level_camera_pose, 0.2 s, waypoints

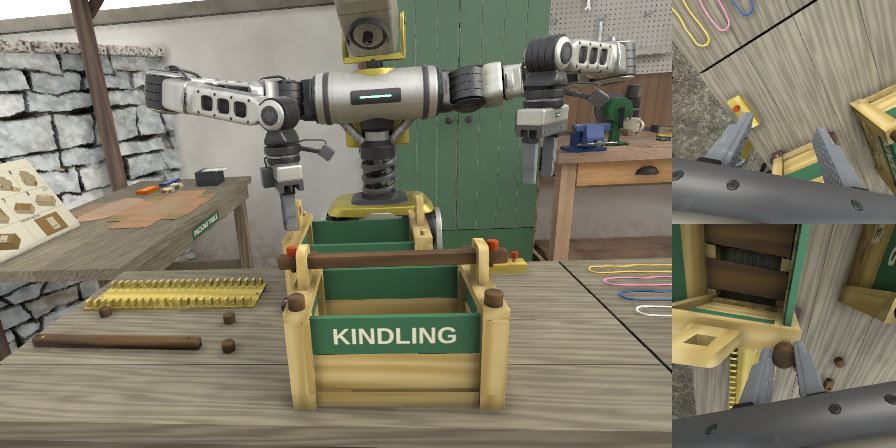R -108 246 819, 0 100 0, 30 0 -96, 22. L 370 176 803, 0 100 0, -73 0 -68, 67. Base. Camera 433, -2 30 95, 100 7 0
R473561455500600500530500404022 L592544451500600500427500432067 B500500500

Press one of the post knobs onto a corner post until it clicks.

R473562455500600500529500404000
